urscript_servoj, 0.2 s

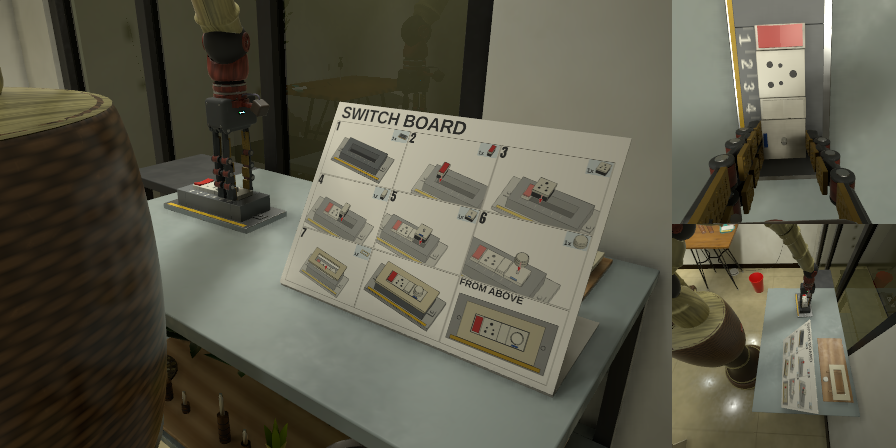R joints -13 47 32 67 0 33 -66, 673 153 69, 0 0 -100, 98 -18 0, 45. Torso joints 372. Base. Camera -180 -470 399, 84 40 -37, 42 -91 0
servoj([-0.2339, 0.8224, 0.5669, 1.1728, -0.0028, 0.5707, -1.1541])
rq_move(169)
set_torso([0.372])
set_base([0.000, 0.000, 0.0000])

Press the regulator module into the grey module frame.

servoj([-0.2346, 0.8199, 0.5672, 1.1750, -0.0034, 0.5726, -1.1528])
rq_move(147)
set_base([0.000, 0.000, 0.0003])
